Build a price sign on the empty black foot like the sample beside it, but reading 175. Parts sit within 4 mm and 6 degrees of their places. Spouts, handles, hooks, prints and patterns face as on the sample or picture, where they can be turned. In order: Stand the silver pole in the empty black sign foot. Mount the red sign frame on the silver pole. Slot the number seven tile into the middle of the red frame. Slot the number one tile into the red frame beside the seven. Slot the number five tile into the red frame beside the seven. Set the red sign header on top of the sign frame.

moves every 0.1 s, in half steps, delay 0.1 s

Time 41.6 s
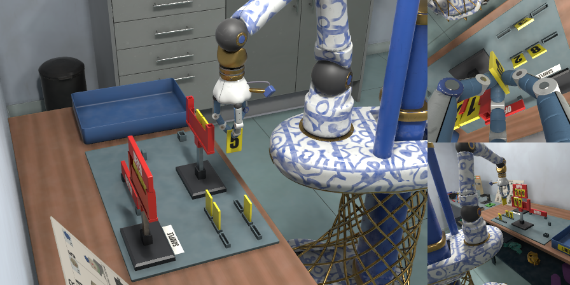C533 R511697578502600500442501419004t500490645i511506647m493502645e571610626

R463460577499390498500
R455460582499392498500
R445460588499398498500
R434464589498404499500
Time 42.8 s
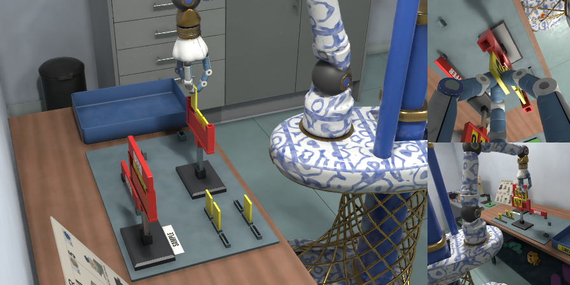C533 R486687611504600501577498436004t500490645i511506647m493502645e562612627

hold
R500504500504498501500
R500508500506498500500
R498512499505498497500
R498516501
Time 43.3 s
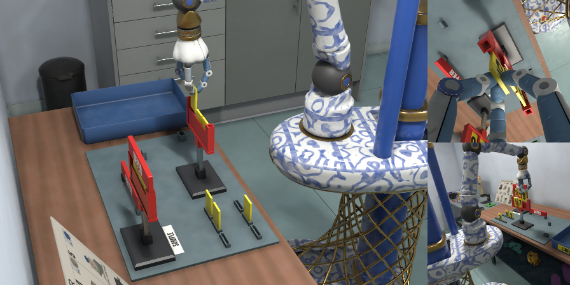C533 R486688611503600503577499436004t500490645i511506647m493502645e562612627

R499524502
R500532500502500501500
R500542500
R500548500t500503499i495497497m504499498
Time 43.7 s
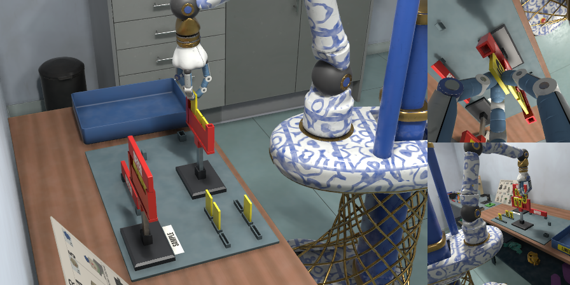C533 R486692611505600504578499437004t500490645i511506647m493502645e560612625

R500540500t500501499i498499499m501500499
R500526500t500499500i501500500m499500500
Rt500498500i501501500m499501500
Rt500498500i501501500m498501500
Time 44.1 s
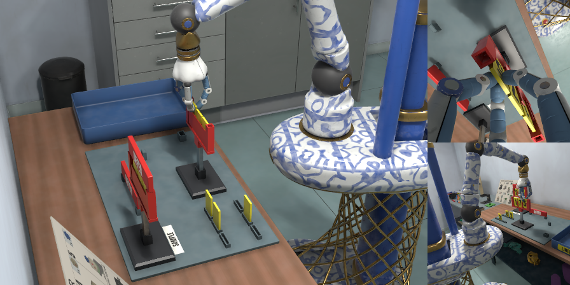C533 R486701611505600505578500437005t500490645i512506647m492502645e558613624

Rt500497500i502501500m498502500
R500500500t500494500i505503499m494504500
Rt500494501i504502500m493505501
Rm494505501
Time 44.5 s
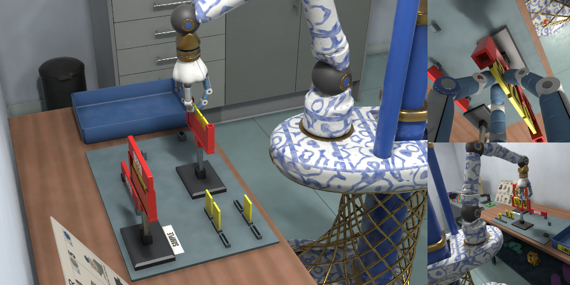C533 R486702611504600505578500437012t500486645i514508647m490504645e558613624

R500498500t500497501i502501500m495504501
R500484500t500495500i504503500m495504500
R496472499500502500500t500495500m496503500
R477466487499510502500
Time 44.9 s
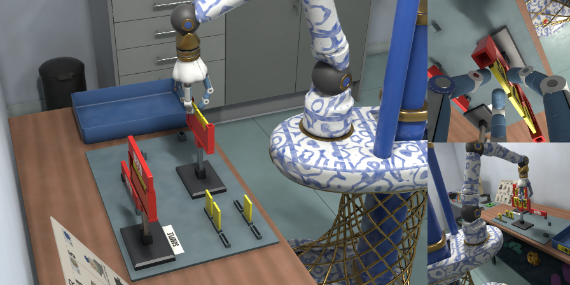C533 R486701611504600505578500437024t500480646i518510646m483510646e559613624

R453474476499520502500
R436504464499532502500
R429536458499544504500
R426562455498554506500e434548443
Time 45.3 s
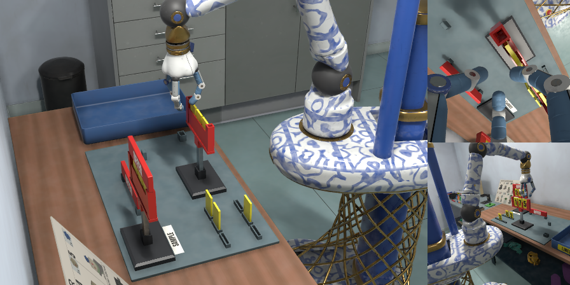C533 R478696607504600504568501427031t500477646i520512647m480511646e553616620

R428574456498562506500
R430580454498568506500
R432582455498570506500
R433582457498562506500
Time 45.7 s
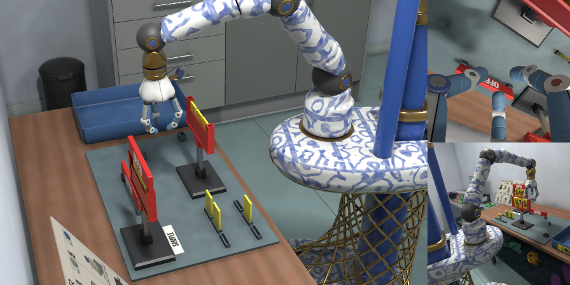C533 R463710597503600503532502405031t500477646i520512647m480511646e539627608

R435580458498552506500
R442572462498540506500
R453562469496530505500
R468548480497520503500
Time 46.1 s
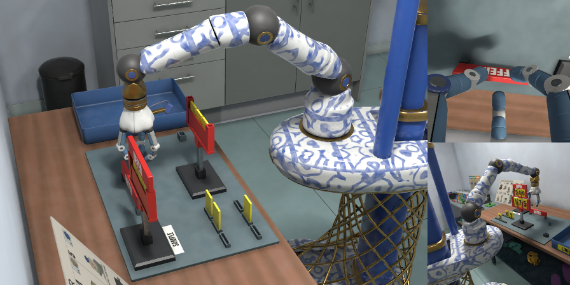C533 R450726588501600502494502400031t500476646i520512647m480511646e527642601

R481534488499512502500
R491516495
hold
R500500500498500501500
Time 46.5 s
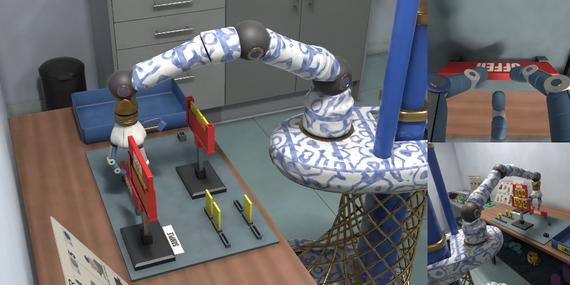C533 R445734585500600501484501401031t500476646i520512647m480511646e522649599

hold
hold
R501512502
R501524502500502500500
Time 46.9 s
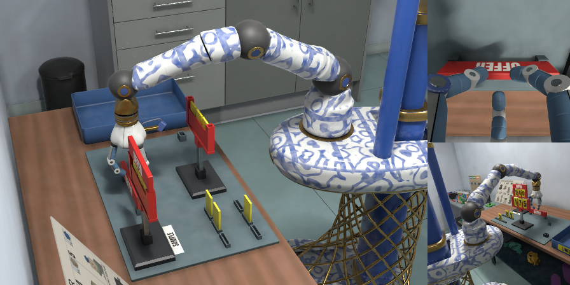C533 R445734585499600500484500401031t500476646i520512647m480511646e522649599

R499532502
R499532502t500502500i498498500m502499500
R499530502t500504500i496497500m504498500
R500524500t500504500
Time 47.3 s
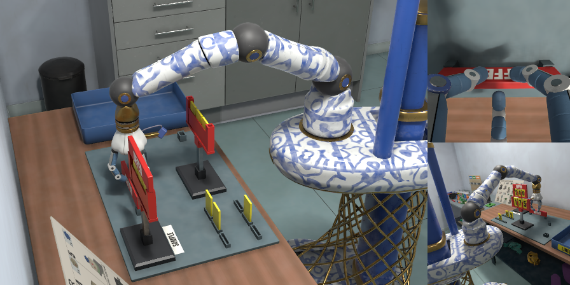C533 R445740585499600500484500401030t500477646i520512647m480511646e521651598

R500514500t500504500i495498500m504498500
Rt500504500i495498500m504498500
Rt500504500i495497500m504498500
Rt500504500i495497500m499500500
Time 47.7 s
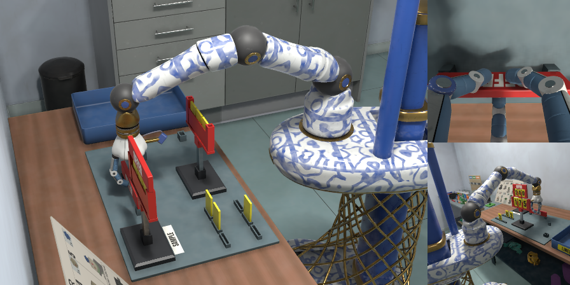C533 R445743585499600500484500401019t500482646i515509647m485509647e521652598

Rt500500501i495497499
Rt500499500i494497499m500500499
Ri494497500
Rm501500500
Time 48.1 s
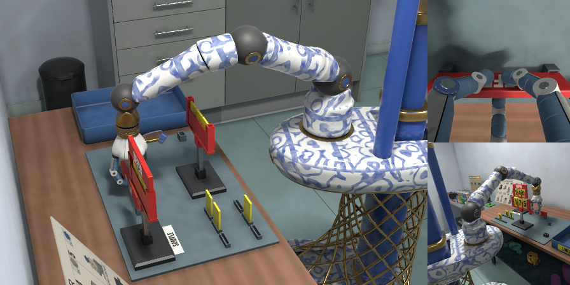C533 R445743585499600500484500401016t500484647i511505647m483509647e521652598

Ri494497499
Rt500503499i494498497m504498498
Rt500507497i491496494m509495496
hold
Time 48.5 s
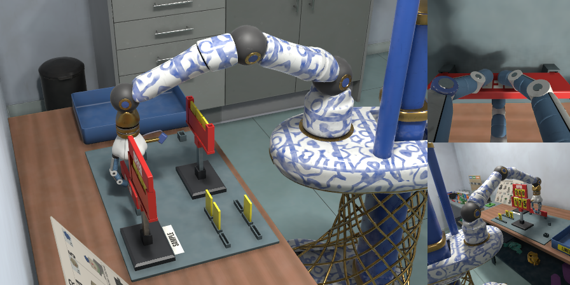C533 R445743585499600500484500401013t500484646i508503648m483510647e521652598

Rm509495496
hold
hold
hold
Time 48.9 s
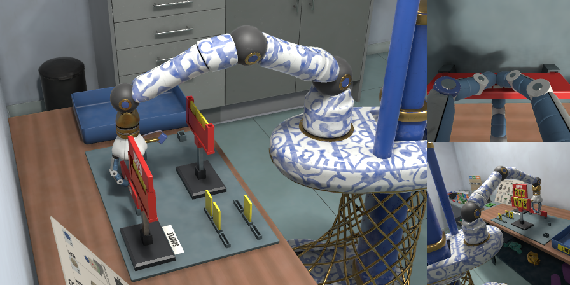C533 R445743585499600500484500401009t500488645i506500646m484509647e521652598

R502498501
hold
Ri493500497
R500498500
hold
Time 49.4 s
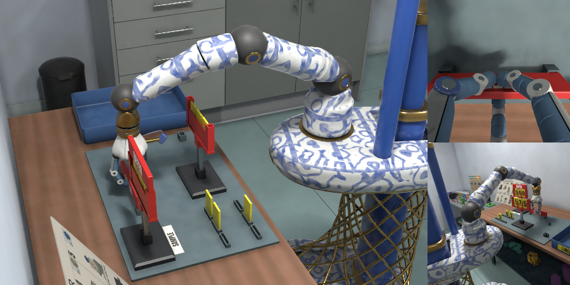C533 R445743585499600500484500401008t500488645i506500646m484509647e521652598

hold
R499484502e504496495
R503466503
R517438505
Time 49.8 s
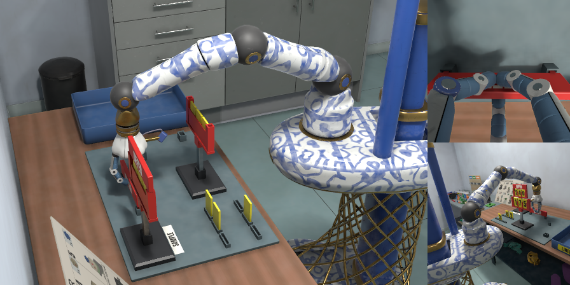C533 R445741585499600500484500401009t500488645i506500646m484509647e521652598

R535416510
R553402518499500502500m509496496
R567400526i493499496
R577400529499500502500
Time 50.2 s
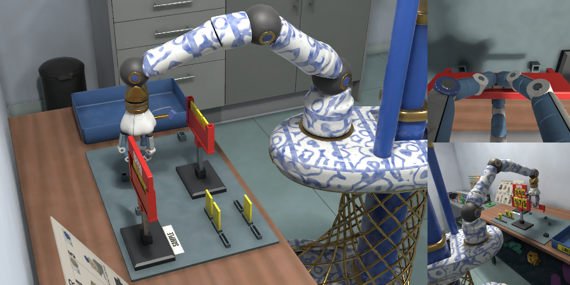C533 R453724588498600500483499401008t500488645i506500646m484509647e529640600

R579400528499500502500m508495496e589422531
R581398528499500502500i493499497
R579400528499500502500
R579402530499500502500
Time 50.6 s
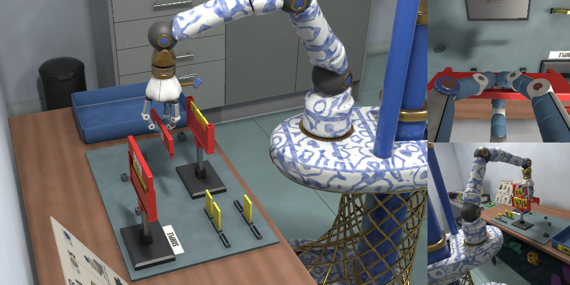C533 R469704594495600498483498401008t500488645i506500645m484509647e548622608

R579406530
R579422530502500501500
R571444527502500501500
R556474521
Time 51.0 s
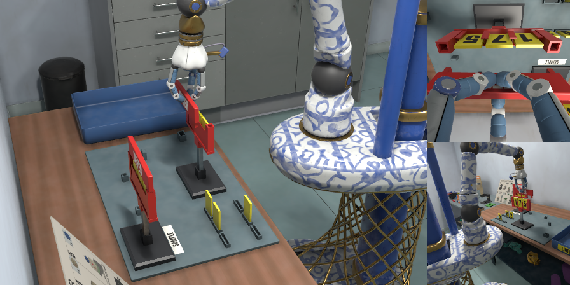C533 R485686600493600498483497401008t500488645i506500645m484509647e565612623

R540496514
R521506506
hold
hold
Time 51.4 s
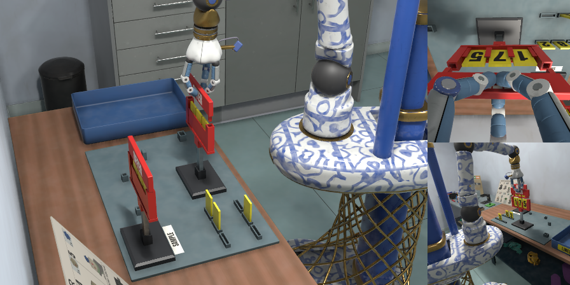C533 R493685603494600498483497401008t500488645i506500645m484509647e572609632

hold
R500500500
R499504498502498501500
R497510495
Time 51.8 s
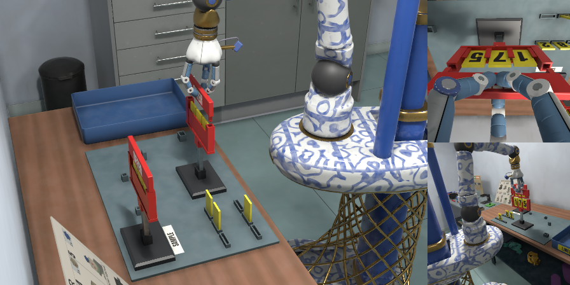C533 R492685603494600498483497401008t500488645i506500645m484509647e572609631

R499512498501498502500
R500510500
R500510500
R500510500
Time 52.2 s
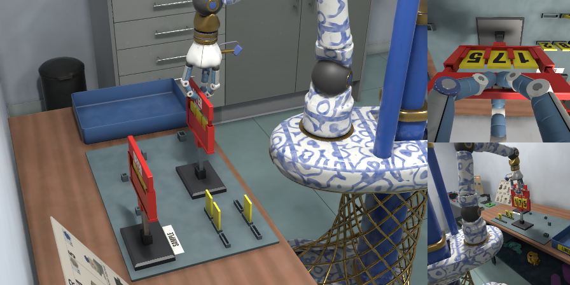C533 R492688603493600499485498401008t500488645i506500645m484509647e572609631

R500510500
R500510500
R500512500
R500512500
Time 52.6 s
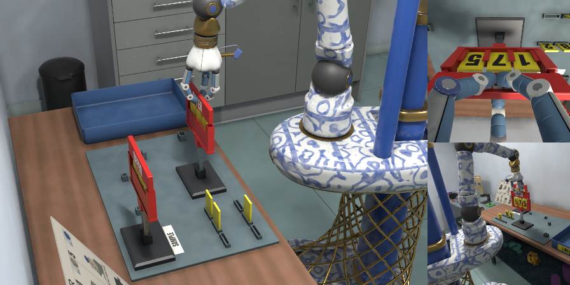C533 R492690602493600499485498401008t500488645i506500645m484509647e571609630

R502510501
R500508500
hold
R500502500
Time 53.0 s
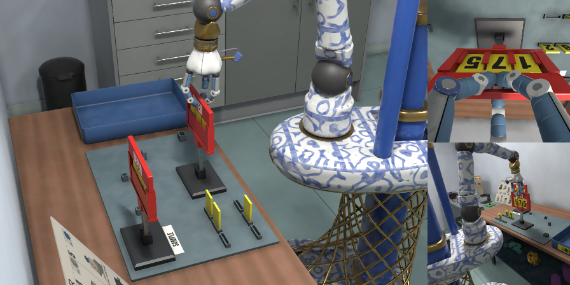C533 R492692602493600499485498401008t500488645i506500645m484508646e571609630

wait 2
Rm508496497
Rt500499500i498502498m506498497
Rt500495501i506507500m502500499
Rt500493502i510509501m500501500
Rt500494502i510509502
Ri508507502
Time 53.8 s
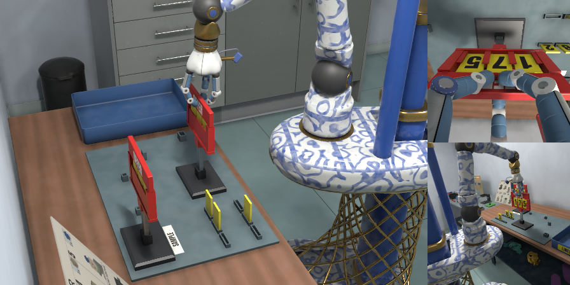C533 R492692602493600499485498401015t500484646i511504645m484509646e571610630

R500498500t500496500i505504501m497502500
R500488500t500492500i507505500m493504500
R501476502t500487500i510506500m488507500
R505460504i509505500
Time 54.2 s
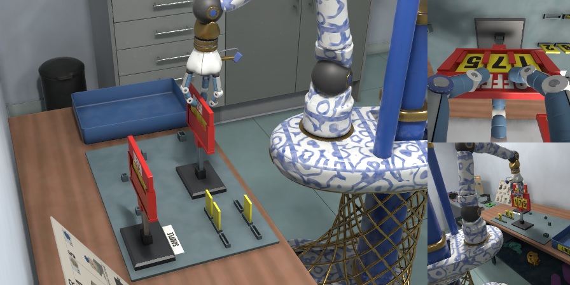C533 R492692602493600499485498401029t500477647i520512647m481511646e571609630

R515448506499500498500
R542440514
R570440525502500494500
R588444533502500492500
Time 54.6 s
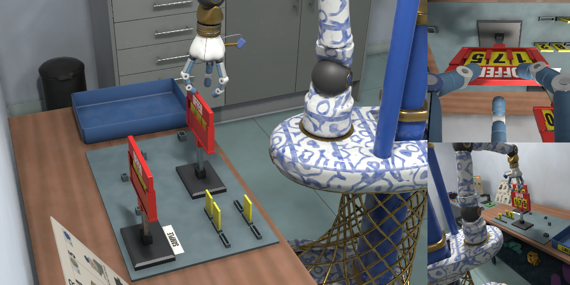C533 R496682604493600499485498401050t500467647i528516647m472516646e575609636

R590448533500500492500e547506589
R581458530500500494500
R567468526502500494500
R549482519502500494500
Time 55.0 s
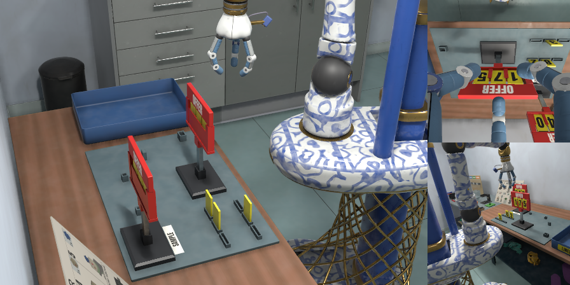C533 R514671611497600499484498401050t500467647i529517647m471517646e585610654

R532494512
R517500507
hold
hold
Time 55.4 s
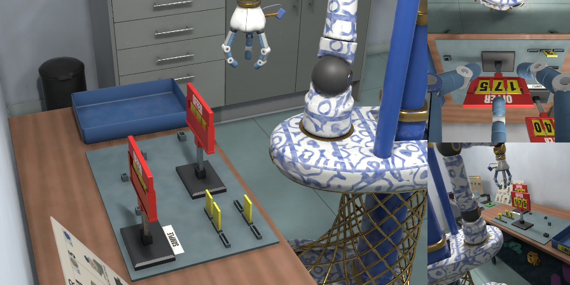C533 R521669614499600499484499401050t500467647i529517647m471517646e589611660

hold
hold
hold
hold
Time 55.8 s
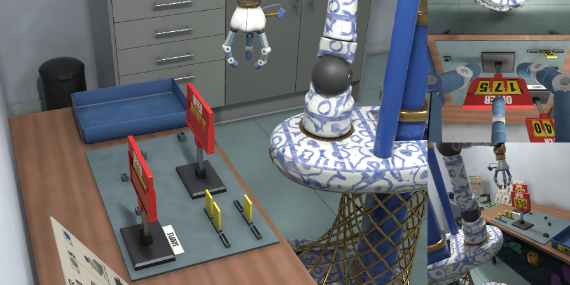C533 R521669614500600499484499401050t500467647i529517647m471517646e588611660

R500500500
hold
hold
hold
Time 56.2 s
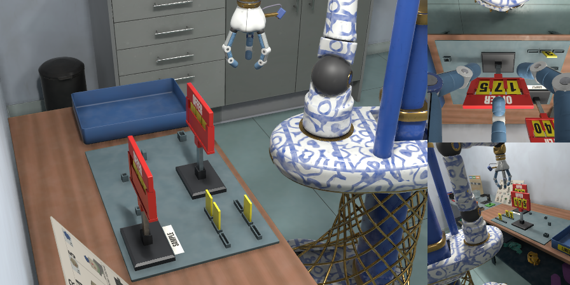C533 R521669614500600499484499401050t500467647i529517647m471517646e588611660

hold
hold
hold
hold
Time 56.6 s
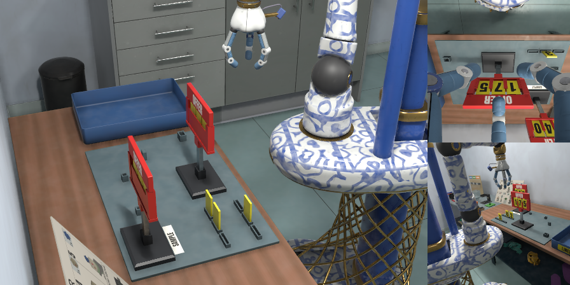C533 R521669614500600499484499401050t500467647i529517647m471517646e588611660

done
